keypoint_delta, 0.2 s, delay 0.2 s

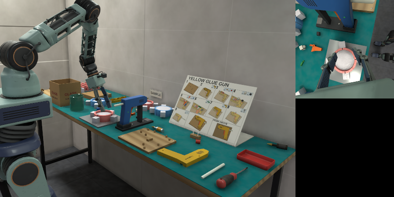R -230 425 1403, 36 93 -11, -35 3 -94, 63. Base. Camera 520, 1 26 97, 100 -2 0

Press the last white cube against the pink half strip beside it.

R395496510527477539558479490 B500500500
